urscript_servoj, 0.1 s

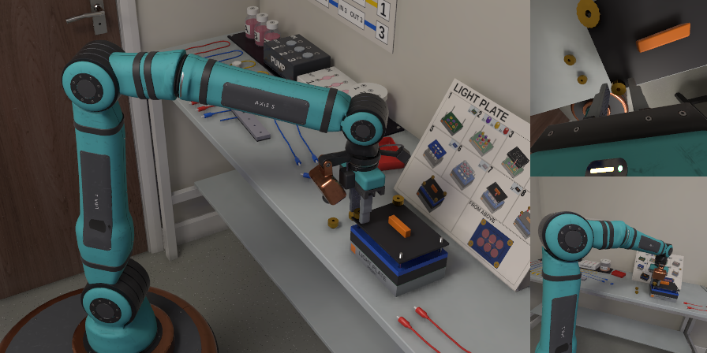R joints 34 -1 101 0 80 146, 549 -324 112, 0 0 -100, 1 -100 0, 34. Base. Camera -118 -1504 1110, 30 77 -56, 93 -37 -2
servoj([0.5872, -0.0166, 1.7566, 0.0027, 1.4005, 2.5465])
rq_move(177)
set_base([0.000, 0.000, 0.0000])

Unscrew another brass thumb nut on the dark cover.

servoj([0.5873, -0.0162, 1.7550, 0.0029, 1.4031, 2.5290])
rq_move(255)
